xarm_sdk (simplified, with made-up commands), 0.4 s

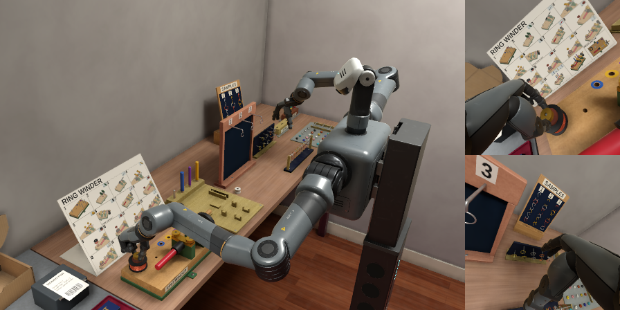R 502 -501 215, 1 1 -100, 86 -50 1, 96, tips 17 -11 122, 29 104 124, 6 105 125, -13 40 67. L 557 489 100, 2 -1 -100, -100 4 -2, 9, tips 16 -28 123, 25 -63 125, 6 -44 65, -13 -41 57. Base. Camera -242 1338 1069, 42 -78 -47, -87 -50 4
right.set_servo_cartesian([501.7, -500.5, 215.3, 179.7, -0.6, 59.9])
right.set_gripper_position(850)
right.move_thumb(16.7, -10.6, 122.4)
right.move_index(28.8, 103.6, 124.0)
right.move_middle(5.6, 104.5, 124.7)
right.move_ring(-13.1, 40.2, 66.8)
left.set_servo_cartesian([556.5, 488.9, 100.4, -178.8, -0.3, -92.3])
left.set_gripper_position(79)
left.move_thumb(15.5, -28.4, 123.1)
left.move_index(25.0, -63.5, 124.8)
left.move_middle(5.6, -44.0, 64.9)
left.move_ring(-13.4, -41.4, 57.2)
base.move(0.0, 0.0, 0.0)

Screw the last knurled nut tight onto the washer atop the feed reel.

right.set_servo_cartesian([501.5, -500.5, 215.4, 179.7, -0.7, 59.9])
right.set_gripper_position(848)
right.move_thumb(16.9, -10.5, 122.4)
right.move_index(28.9, 103.6, 124.0)
right.move_middle(5.6, 104.5, 125.0)
right.move_ring(-13.2, 40.5, 66.0)
left.set_servo_cartesian([556.9, 489.1, 100.8, -178.9, -0.6, -103.0])
left.set_gripper_position(0)
left.move_thumb(23.7, -67.8, 103.8)
left.move_index(22.1, -25.7, 103.2)
left.move_middle(5.6, -44.5, 63.8)
left.move_ring(-13.4, -42.4, 56.2)
